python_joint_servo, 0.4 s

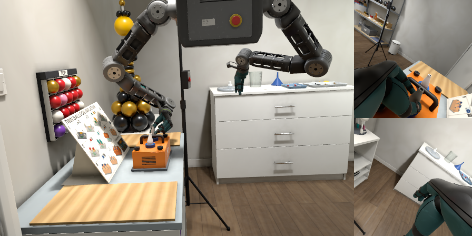R joints 5 43 -47 134 0 -83 61, 370 -139 254, 0 0 -100, 100 -1 0, 96, tips 15 -12 123, 21 106 124, 4 106 125, -13 107 122. L joints 0 50 -61 100 75 -104 -66, 29 308 130, -62 60 -50, 69 72 0, 8, tips 16 -30 124, 15 -62 125, 7 -45 62, -10 -44 55. Torso joints 505. Base. Camera -1239 100 476, 97 7 -22, 6 -100 -6
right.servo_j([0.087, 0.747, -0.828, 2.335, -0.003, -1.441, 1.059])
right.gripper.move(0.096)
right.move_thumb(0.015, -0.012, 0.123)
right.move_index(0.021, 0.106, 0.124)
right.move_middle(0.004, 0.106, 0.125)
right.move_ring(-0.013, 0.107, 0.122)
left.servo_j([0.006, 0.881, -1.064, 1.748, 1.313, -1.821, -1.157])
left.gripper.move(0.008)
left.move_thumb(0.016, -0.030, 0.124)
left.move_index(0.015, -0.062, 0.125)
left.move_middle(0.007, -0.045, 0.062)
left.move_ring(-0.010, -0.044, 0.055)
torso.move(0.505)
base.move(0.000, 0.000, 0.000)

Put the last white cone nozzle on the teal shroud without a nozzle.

right.servo_j([0.087, 0.745, -0.829, 2.335, -0.004, -1.442, 1.059])
left.servo_j([-0.031, 0.958, -1.039, 1.851, 1.293, -1.722, -1.214])
left.gripper.move(0.017)
left.move_thumb(0.016, -0.022, 0.124)
left.move_index(0.015, -0.069, 0.125)
left.move_middle(0.006, -0.044, 0.063)
left.move_ring(-0.010, -0.043, 0.057)
